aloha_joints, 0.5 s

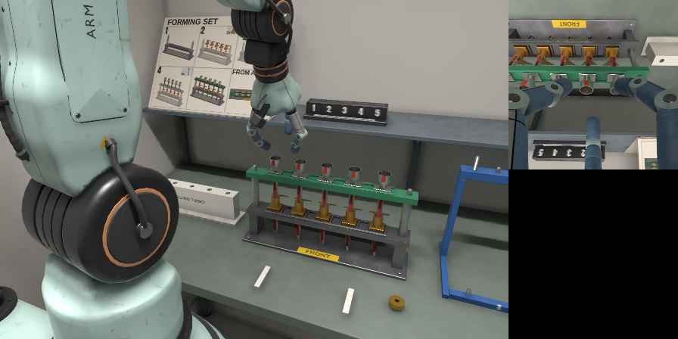R joints 11 -5 130 8 30 -77, 399 -60 310, 36 -1 -93, 47 87 17, 52, tips 0 -34 147, 29 17 147, -30 17 146. Torso joints 315. Base. Camera -235 -282 558, 82 37 -42, 40 -92 -3
[0.187, -0.087, 2.277, 0.139, 0.515, -1.340, 0.37, 0.000, -0.034, 0.147, 0.029, 0.017, 0.147, -0.030, 0.017, 0.146, 0.315, 0.000, 0.000, 0.000]

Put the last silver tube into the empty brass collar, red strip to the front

done
